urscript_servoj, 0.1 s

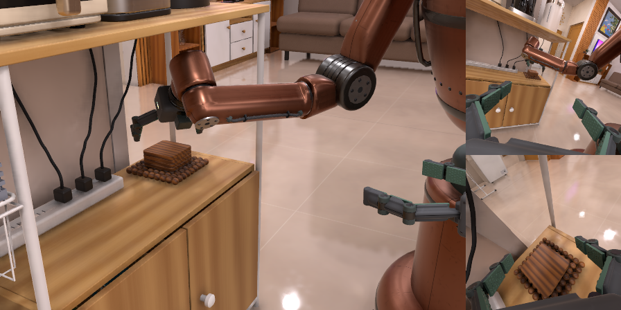R joints 37 5 -6 76 -40 -99 -88, 657 -405 81, 10 -73 -68, -99 -12 -1, 138. L joints -17 32 -8 127 111 -48 92, 381 99 147, 37 -92 -7, -93 -38 3, 138. Torso joints 164. Camera 805 682 461, -25 -89 -37, -96 27 0
servoj([0.6395, 0.0944, -0.0981, 1.3230, -0.7034, -1.7232, -1.5313]) # right
rq_move(0) # right
servoj([-0.2923, 0.5659, -0.1340, 2.2187, 1.9325, -0.8391, 1.6132]) # left
rq_move(0) # left
set_torso([0.164])

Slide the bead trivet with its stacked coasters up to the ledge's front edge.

servoj([0.6642, 0.1050, -0.0909, 1.2801, -0.6968, -1.7242, -1.5295]) # right
servoj([-0.2916, 0.5658, -0.1337, 2.2180, 1.9334, -0.8402, 1.6127]) # left
